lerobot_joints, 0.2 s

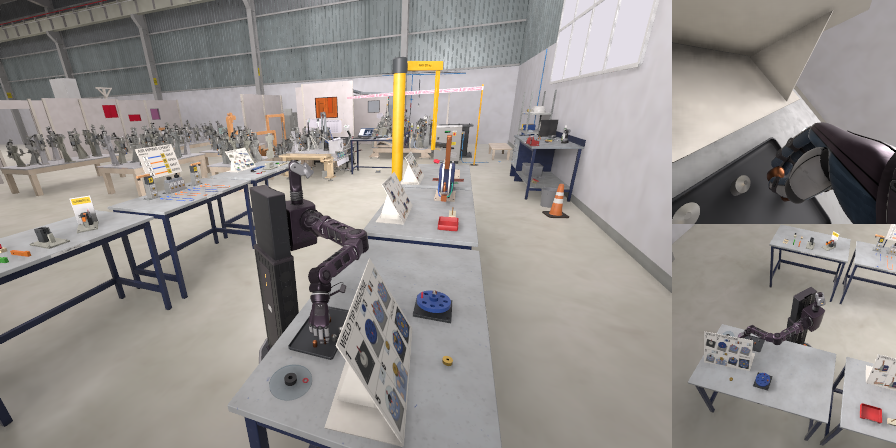R joints 127 84 60 77 -69 -56 -45, -219 -667 37, 0 0 -100, -59 -81 0, 9, tips 12 27 104, 21 48 106, 5 48 105, -8 34 52, -18 33 48. Torso joints 564. Base. Camera -630 -1393 743, 51 78 -35, 83 -56 -4
{"j1.pos": 127.0, "j2.pos": 84.0, "j3.pos": 59.8, "j4.pos": 77.5, "j5.pos": -69.3, "j6.pos": -55.9, "j7.pos": -45.5, "grip.pos": 11, "thumb_x.pos": 11.9, "thumb_y.pos": 26.7, "thumb_z.pos": 104.4, "index_x.pos": 20.8, "index_y.pos": 47.7, "index_z.pos": 105.7, "middle_x.pos": 5.0, "middle_y.pos": 48.4, "middle_z.pos": 104.9, "ring_x.pos": -8.0, "ring_y.pos": 34.2, "ring_z.pos": 52.4, "little_x.pos": -17.7, "little_y.pos": 33.2, "little_z.pos": 47.5, "t1.pos": 563.5, "forward.pos": 0.0, "left.pos": 0.0, "turn_left.pos": 0.0}

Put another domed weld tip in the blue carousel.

{"j1.pos": 125.1, "j2.pos": 78.5, "j3.pos": 57.7, "j4.pos": 85.3, "j5.pos": -70.4, "j6.pos": -61.0, "j7.pos": -46.9, "grip.pos": 0, "thumb_x.pos": 13.2, "thumb_y.pos": 36.6, "thumb_z.pos": 101.8, "index_x.pos": 19.5, "index_y.pos": 41.6, "index_z.pos": 103.7, "middle_x.pos": 5.0, "middle_y.pos": 45.2, "middle_z.pos": 103.4, "ring_x.pos": -8.0, "ring_y.pos": 34.2, "ring_z.pos": 50.9, "little_x.pos": -17.7, "little_y.pos": 33.2, "little_z.pos": 46.0, "t1.pos": 563.6, "forward.pos": 0.1, "left.pos": 0.0, "turn_left.pos": 0.0}
